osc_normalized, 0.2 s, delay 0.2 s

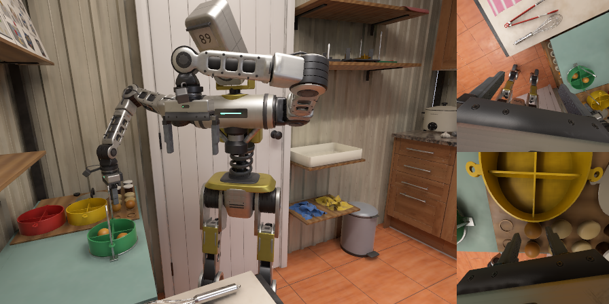R 127 -519 66, 0 0 -100, -61 -79 0, 51. L 403 -31 364, 0 0 -100, 0 -100 0, 110. Base. Camera 983 212 503, -94 -24 -23, -24 97 -3

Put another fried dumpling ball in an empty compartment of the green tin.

[0.000, 0.000, -0.083, 0.000, 0.000, 0.000, 0.08, 0.000, 0.000, 0.000, 0.000, 0.000, 0.000, -1.00, 0.000, 0.000, 0.000]
